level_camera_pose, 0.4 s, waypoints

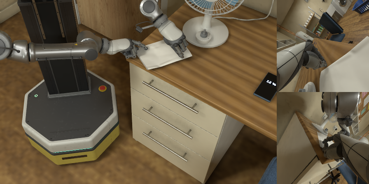R -36 1034 1051, 43 90 7, 88 -44 18, 0, tips 27 85 102, 31 119 131, 5 44 70, -11 41 64. L 166 974 1007, 43 90 -4, -51 28 81, 0, tips 18 -49 135, 19 -60 136, 7 -48 68, -11 -47 61. Camera 1764, -1 77 64, 100 1 0
R491758513543590507588456518000t500500500i500500500m500500500r500500500 L541743502543590496449528581000t500500500i500500500m500500500r500500500

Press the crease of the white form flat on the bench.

R491759512543590507588457518000t499496504i500498500m500499500 L528745495532594488449528582000t500498498i500507497
